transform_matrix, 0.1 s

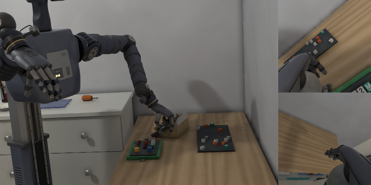R 436 -429 441, 0 0 -100, 100 0 0, 96, tips 15 -12 123, 21 106 124, 4 106 125, -13 107 122, -28 104 102. L 350 404 72, -2 -5 -100, -93 -37 3, 13, tips 15 -27 124, 15 -66 125, 7 -44 74, -10 -40 66, -21 -39 59. Base. Camera 1296 -1281 675, -53 83 -21, 85 52 -7
right matrix: 0.000 1.000 0.000 0.436 1.000 0.000 0.002 -0.429 0.002 0.000 -1.000 0.441; gripper: 0.096; thumb: 0.015 -0.012 0.123; index: 0.021 0.106 0.124; middle: 0.004 0.106 0.125; ring: -0.013 0.107 0.122; little: -0.028 0.104 0.102
left matrix: 0.374 -0.927 -0.015 0.350 -0.927 -0.373 -0.048 0.404 0.039 0.032 -0.999 0.072; gripper: 0.013; thumb: 0.015 -0.027 0.124; index: 0.015 -0.066 0.125; middle: 0.007 -0.044 0.074; ring: -0.010 -0.040 0.066; little: -0.021 -0.039 0.059
base: 0.000 0.000 0.000

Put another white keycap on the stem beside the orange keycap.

right matrix: 0.000 1.000 0.000 0.436 1.000 0.000 0.000 -0.428 0.000 0.000 -1.000 0.442
left matrix: 0.333 -0.943 -0.010 0.395 -0.942 -0.332 -0.042 0.437 0.036 0.024 -0.999 0.072; gripper: 0.009; thumb: 0.015 -0.030 0.124; index: 0.015 -0.063 0.125; middle: 0.007 -0.044 0.073; ring: -0.010 -0.040 0.065; little: -0.021 -0.039 0.058
